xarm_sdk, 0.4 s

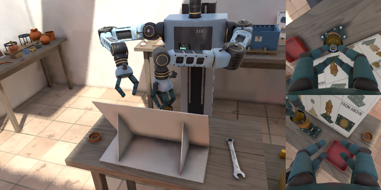R 450 -247 958, 47 33 -82, 58 -82 0, 36, tips 19 -26 131, 19 26 131, -19 26 131, -19 -26 131. L 495 -62 946, -1 0 -100, 44 90 0, 20, tips 18 18 131, 19 -18 131, -19 -10 128, -19 10 129. Base. Camera 1336 197 1503, -80 -34 -50, -34 94 -9
right.set_servo_cartesian([449.6, -247.2, 957.6, 180.0, -35.1, 35.2])
right.set_gripper_position(274)
right.move_thumb(18.6, -26.0, 131.3)
right.move_index(18.6, 26.2, 131.3)
right.move_middle(-18.6, 25.8, 131.3)
right.move_ring(-18.6, -26.2, 131.3)
left.set_servo_cartesian([494.9, -62.3, 946.4, -179.8, -0.4, 153.6])
left.set_gripper_position(149)
left.move_thumb(18.3, 17.8, 130.9)
left.move_index(18.6, -18.0, 131.0)
left.move_middle(-18.6, -10.2, 128.5)
left.move_ring(-18.6, 10.2, 128.7)
base.move(0.0, 0.0, 0.0)

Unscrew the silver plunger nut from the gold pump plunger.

right.set_servo_cartesian([449.5, -247.3, 957.6, 180.0, -35.1, 35.2])
right.move_index(18.6, 25.8, 131.3)
right.move_middle(-18.6, 25.9, 131.3)
right.move_ring(-18.6, -25.7, 131.3)
left.set_servo_cartesian([478.7, -73.4, 946.4, -179.8, -0.1, 91.9])
left.set_gripper_position(182)
left.move_thumb(18.3, 20.4, 131.0)
left.move_index(18.6, -20.0, 131.0)
left.move_middle(-18.6, -18.8, 130.5)
left.move_ring(-18.6, 18.8, 130.7)
base.move(0.0, 0.1, 0.0)
